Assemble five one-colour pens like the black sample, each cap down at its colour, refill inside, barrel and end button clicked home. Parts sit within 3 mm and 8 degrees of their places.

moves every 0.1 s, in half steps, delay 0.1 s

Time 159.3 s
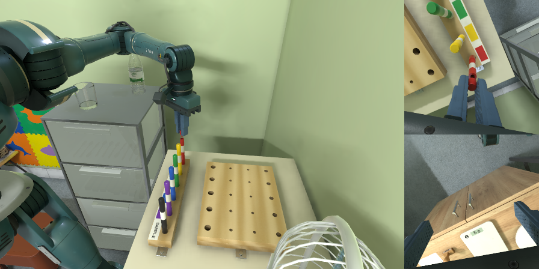C534 R423545224500600500536500593110e354498197 L486594389500600499430500571011e433537444

L500510498
L500512500
L500512500
L500512500
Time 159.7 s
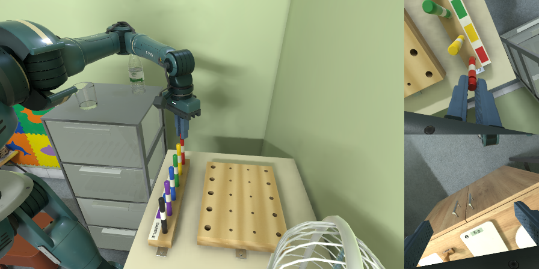C534 R423545224500600500536500593110e354498197 L486596389500600499430501571011e434537444

L500508500
hold
hold
L500514500
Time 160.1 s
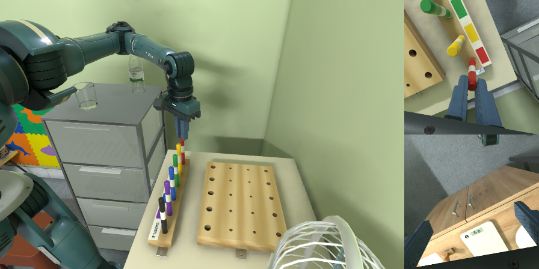C534 R423545224500600500536500593110e354498197 L486597389501600499430501571011e434537444

L500520500
L500526502
L500528502
hold
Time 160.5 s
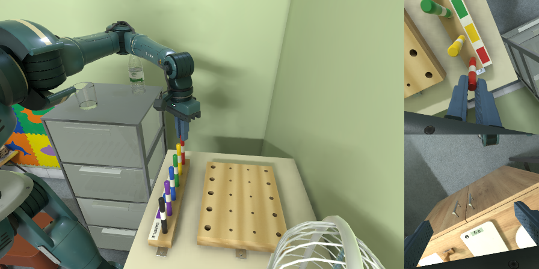C534 R422545224500600500536500593110e354498197 L486597389501600499430501571011e434537444

hold
L498516502
L498506502
L498496502
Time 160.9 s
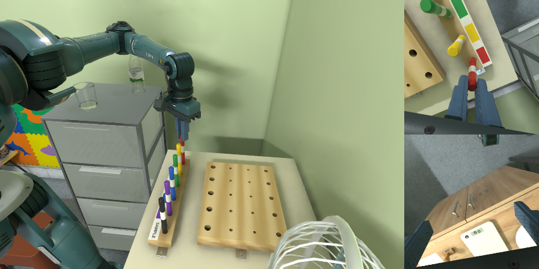C534 R422545224500600500536500593110e354498197 L486597389501600500430501571011e434537444

L500490500
L500490500
hold
L500498500
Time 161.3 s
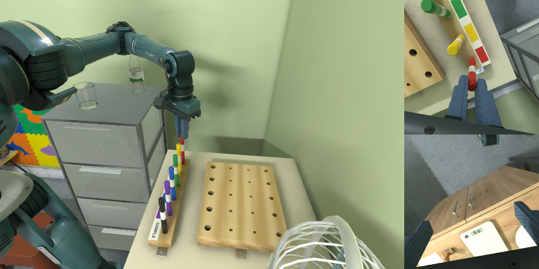C534 R423545224500600500536500593110e354498197 L486596389500600500430500571011e434537444

hold
hold
hold
hold
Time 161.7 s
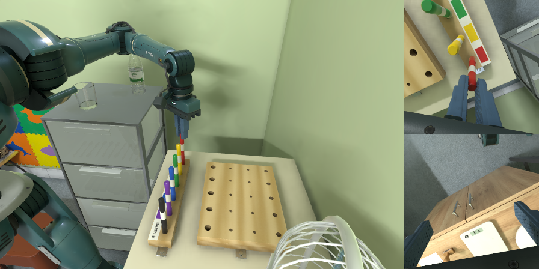C534 R423545224500600499536500593110e354498197 L486596389500600499430501571011e434537444

L500508500
L500514500500500500517
hold
L500504500
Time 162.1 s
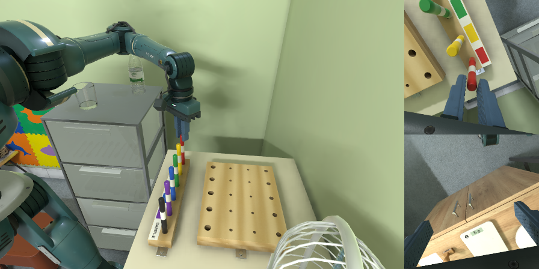C534 R423545224500600500536500593110e354498197 L486597389500600499430501571025e434537444

hold
hold
hold
hold
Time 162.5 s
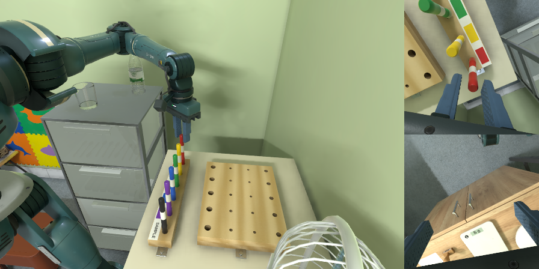C534 R423545224500600500536500593110e354498197 L486598389500600499430501571028e434537444

L500468500500500500522
L500432500
L500406500
L500402500
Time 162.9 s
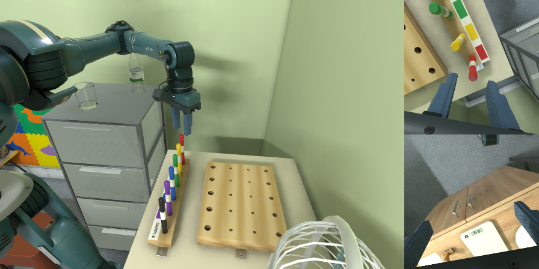C534 R423545224500600500536500593110e354498197 L486586389500600499430501571048e434537444

L500418500
L500444500
L500472500
hold
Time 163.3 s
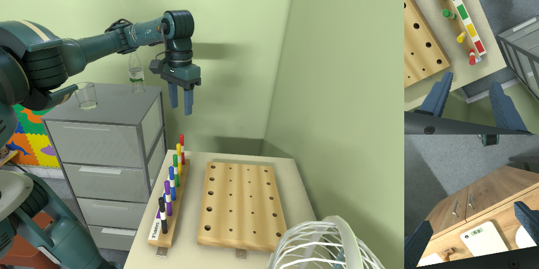C534 R423545224500600500536500593110e354498197 L486573389500600499430501571050e436536443

L500500500
hold
hold
hold
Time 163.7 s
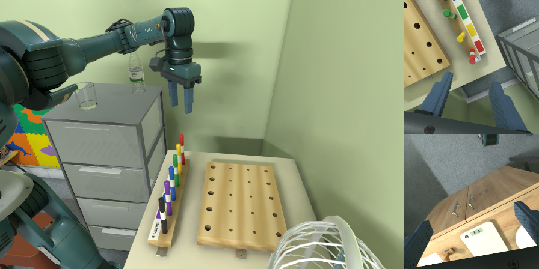C534 R423545224500600500536500593110e354498197 L486573389500600499430501571050e436536443

hold
hold
hold
hold
